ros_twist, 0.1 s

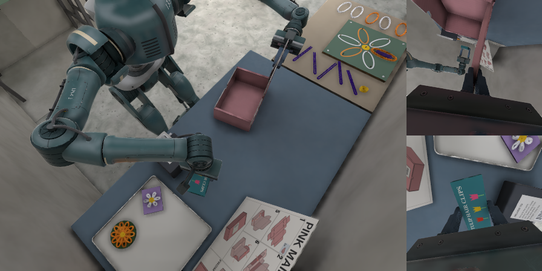R 489 -300 122, -1 0 -100, -96 -27 1, 57. L 501 188 191, 10 -96 -26, 99 11 -3, 6. Base. Camera 614 -436 782, -27 35 -90, 83 56 -4

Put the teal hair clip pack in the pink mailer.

right_twist: {linear: {x: -0.041, y: 0.278, z: -0.003}, angular: {x: 0.01, y: 0.01, z: 0.84}}
right_gripper: {position: 0.055}
left_twist: {linear: {x: 0.000, y: 0.000, z: 0.000}, angular: {x: 0.00, y: 0.00, z: 0.00}}
left_gripper: {position: 0.006}
cmd_vel: {linear: {x: 0.000, y: 0.000}, angular: {z: 0.00}}
